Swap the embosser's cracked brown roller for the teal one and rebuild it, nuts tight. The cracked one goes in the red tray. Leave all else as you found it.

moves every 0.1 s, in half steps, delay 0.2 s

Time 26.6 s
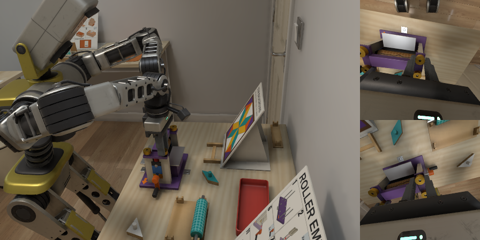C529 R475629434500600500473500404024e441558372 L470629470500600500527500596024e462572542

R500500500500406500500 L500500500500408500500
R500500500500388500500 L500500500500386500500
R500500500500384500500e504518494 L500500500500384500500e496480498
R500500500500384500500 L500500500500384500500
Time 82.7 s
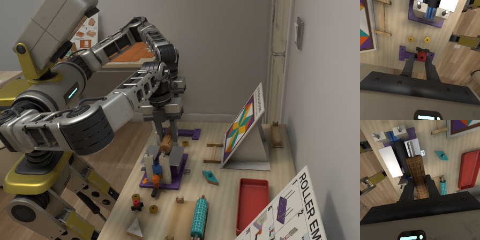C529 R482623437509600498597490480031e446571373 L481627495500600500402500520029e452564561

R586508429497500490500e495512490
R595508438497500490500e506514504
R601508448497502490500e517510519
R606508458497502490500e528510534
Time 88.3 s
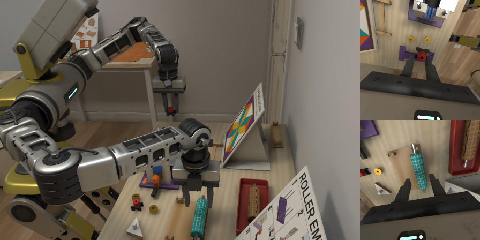C529 R499647392500600500598500481048e436587358 L481627495500600500402500520029e452564561

R500536500 L500500500
R500526500
R500512500
hold
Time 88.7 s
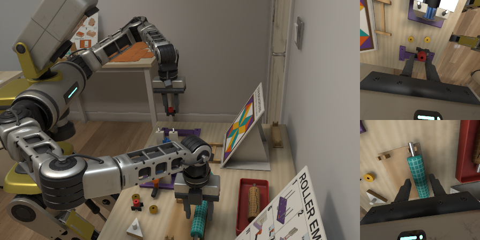C529 R499656392500600500598501481048e437589358 L481627495500600500402500520029e452564561

hold
R500500500500500500460
R500500500500500500460
R500500500500500500460
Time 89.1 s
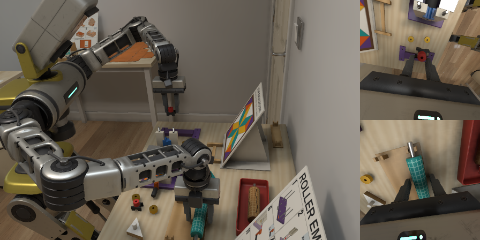C529 R499658392500600500598500481048e437590358 L481627495500600500402500520029e452564561

R500500500500500500490
R500492500500500500490
R500476500500500500490
R500450500
R500424502
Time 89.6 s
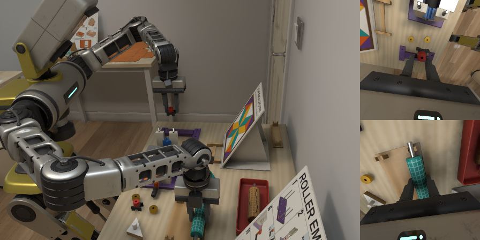C529 R499657392499600500598501481031e437590358 L481627495500600500402500520029e452564561

R496408508
R491406521e500458504
R482416541
R472432566
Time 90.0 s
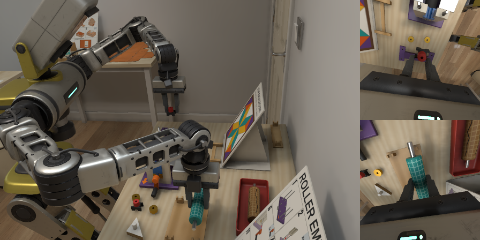C529 R498640393500600500598500481031e436583358 L481627495500600500402500520029e452564561

R465454582
R461474588500500500500
R461484592e522480527
R459486595
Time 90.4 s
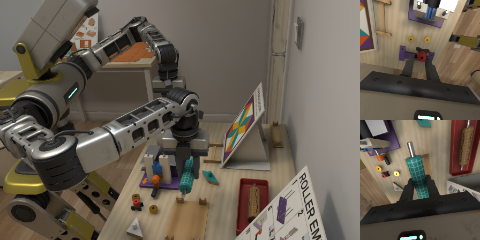C529 R493628406500600500598500481031e437578360 L481627495500600500402500520029e452564561

R459486595
R459488593
R459490593
R459490593
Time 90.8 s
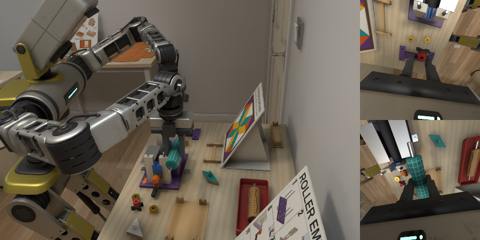C529 R484625426500600500598500480031e443575367 L481627495500600500402500520029e452564561

R463494584e529482556
R470500570e523484549
R479512547
R489528523
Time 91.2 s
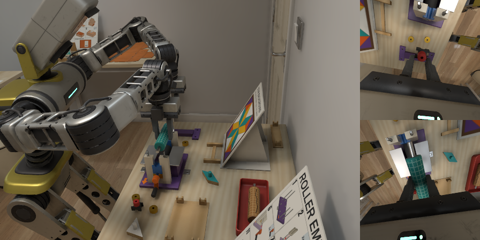C529 R475623445500600500598500481031e450572378 L481627495500600500402500520029e452564561

R498536506
R500534502
R500524500
hold
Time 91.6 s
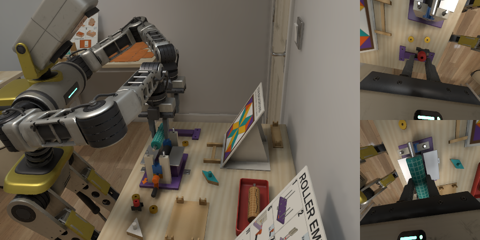C529 R473629452500600500598500480031e453574383 L481627495500600500402500520029e452564561

hold
R500498500
hold
R500504500502500500500
R500514500506500498500
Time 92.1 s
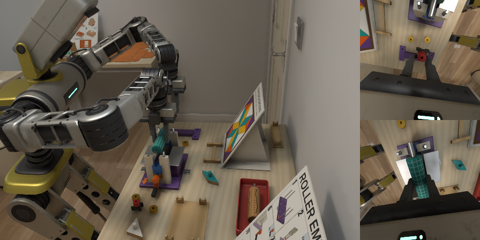C529 R473632452500600500598500481031e453575382 L481627495500600500402500520029e452564561

R500520500508500498500
R500524502508500500500
R500522502506500500500
R500514500
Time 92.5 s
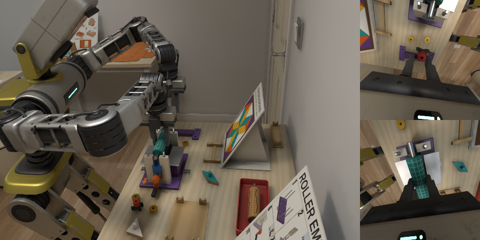C529 R473635452501600504598500481031e452577381 L481627495500600500402500520029e452564561

R500508498
R500508496
R500510496496500500500
R500512500490500503500
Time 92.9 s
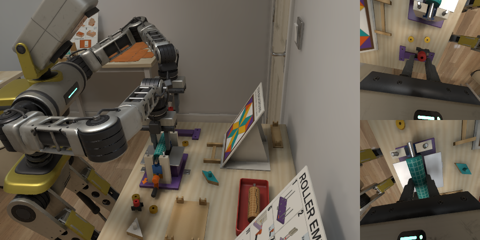C529 R473639452501600506598500481031e452580379 L481627495500600500402500520029e452564561

R500510502488500503500
R500504502
hold
hold
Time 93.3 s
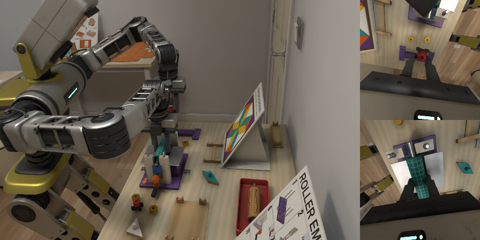C529 R473641452500600500598500481031e454580383 L481627495500600500402500520029e452564561

R500506500
R500512500
hold
R500504500500500500514
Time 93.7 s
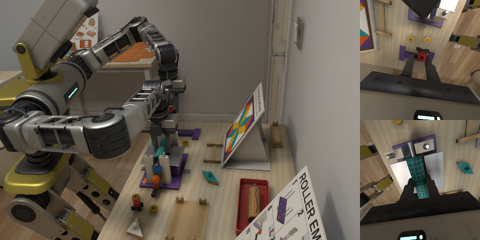C529 R473642452500600500598500481031e454580382 L481627495500600500402500520029e452564561

hold
hold
hold
R498496500
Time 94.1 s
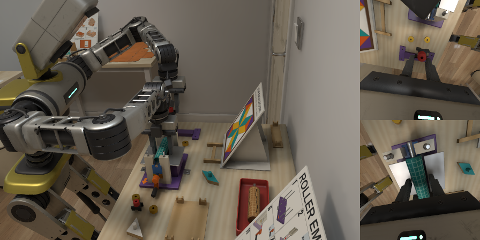C529 R473643452500600500598500481045e454581382 L481627495500600500402500520029e452564561

R498482500e498484502
R500464500
R502442500
R500430500500500500496
R498440494
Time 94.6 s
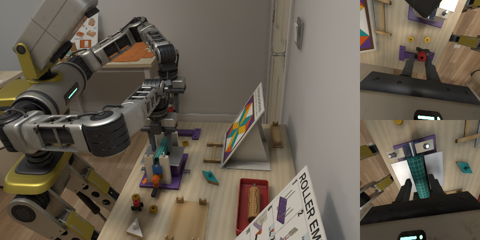C529 R472639452500600500598500481045e453578383 L481627495500600500402500520029e452564561

R493460486 L500500498
R484482461 L497500488
R472496434e464498440 L494500472
R463506414e449504421 L491500450
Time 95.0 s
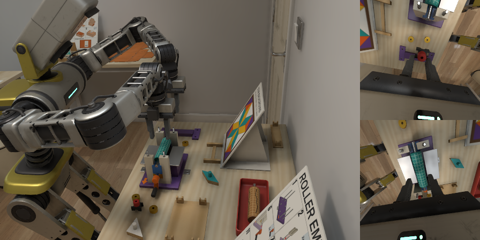C529 R471626450500600500598500481041e450573379 L481627495500600500402500520029e453564560

R458512404e437514414 L486500433
R456516400e427522414 L486504427
R456520402e419522421 L486508433
R458528406 L491514452498500500500
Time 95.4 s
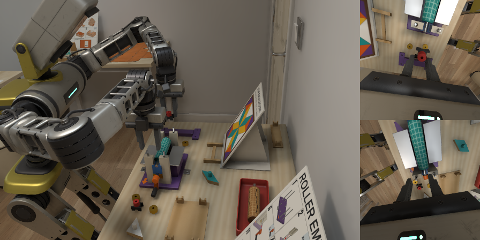C529 R463627431500600501598500481041e437575360 L479627483500600501402500520029e457563549

R461542412 L494516474
R470562432 L497510490
R479572453
R489562475
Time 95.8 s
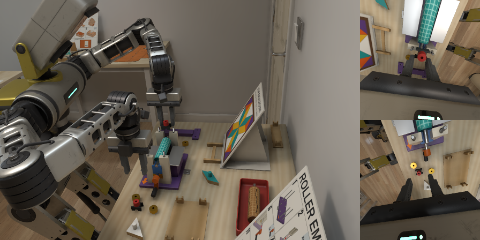C529 R455635411500600501598500481041e419583346 L477630474500600500402500519029e460564543

R495542490
R500522498
hold
hold
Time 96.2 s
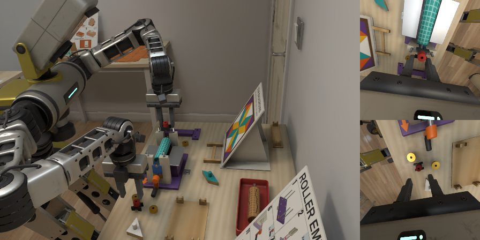C529 R453646406500600500598500481041e415586344 L477630474500600500402500520029e460564543

hold
R500516500 L500508500
R500532500 L500516500
R500546500 L500518500
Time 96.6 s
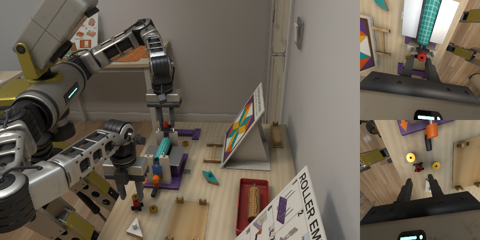C529 R453648406500600500598500481041e415587344 L477630474500600500402500520029e460564543

R500552500 L500514500
R500546500 L500508500
R500532500e506506504 L500506500
R500516500e504498502
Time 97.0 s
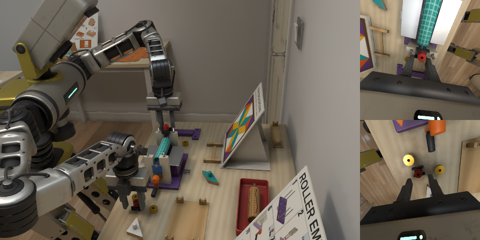C529 R453658406500600500598500481041e416590345 L477634474500600500402500520029e460565543

L500500500500498500500
R500500500
hold
R500500500500500500460
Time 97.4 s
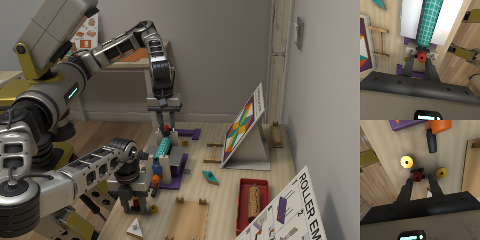C529 R453661406500600500598500481041e417591345 L477634474500600500402500519029e460566543

hold
hold
hold
R500498500
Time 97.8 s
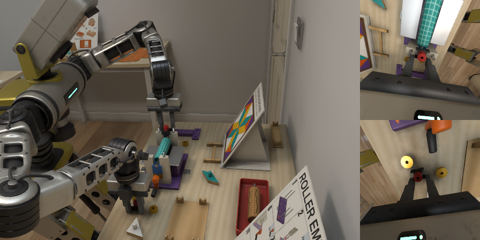C529 R453661406500600500598500481029e417591345 L477634474500600500402500519029e460566543

R500486500
R500468500
R500442500
R500422500
R504408506
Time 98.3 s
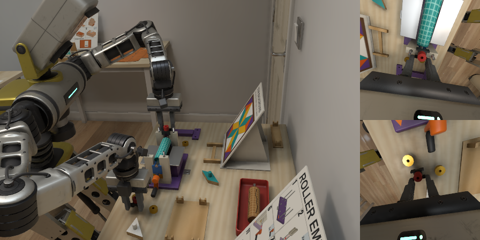C529 R453656406500600500598500481029e416590345 L477634474500600500402500519029e460566543

R511406517
R522416535e544458526
R533428552
R544448568
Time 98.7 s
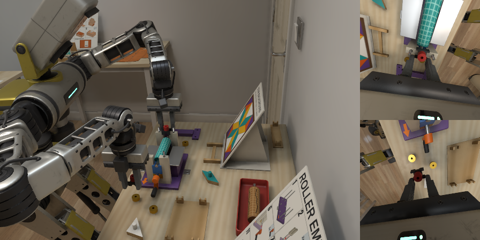C529 R455634410500600500598500481029e420581347 L477634474500600500402500519029e460565543

R548468575
R546488571
R540504560
R526516539
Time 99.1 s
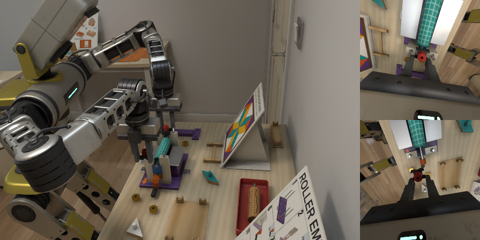C529 R464626423500600500598500481029e432576356 L477634474500600500402500519029e460565543

R513522517
R502516504
R500506500
hold
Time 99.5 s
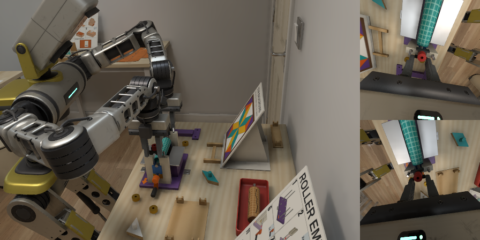C529 R468630430500600500598500481029e441576364 L477634474500600500402500519029e460565543

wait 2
R500508500 L502504502
R500516500 L502510502
R500518500 L500518502
R500516500 L500524500
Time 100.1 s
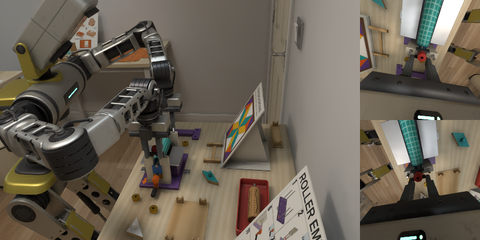C529 R468631430500600500598500481029e441577364 L477634474500600500402500519029e460566543

L500524500
L500520500e502502496
R500500500 L500510500
L500502500500500500514
